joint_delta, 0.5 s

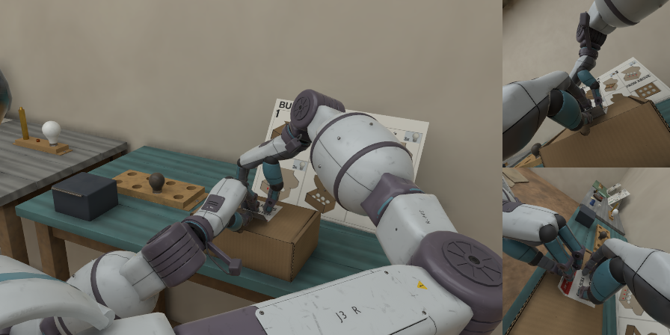R joints 118 34 -71 85 104 -74 -39, 810 -33 112, 1 0 -100, 4 100 0, 28, tips 22 33 153, 30 82 154, 6 81 154. L joints 66 11 -47 124 -42 -76 52, 755 -38 116, 82 5 -57, -56 -10 -82, 0, tips 21 -46 153, 33 -63 154, 9 -66 154. Torso joints 275. Base. Camera 23 -446 561, 81 45 -38, 49 -87 3

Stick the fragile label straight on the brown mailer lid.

R494500497500497505495494t499504500i500498500m500500500 L502501497506500494499505t500504499i500495500m500495500 B500500500
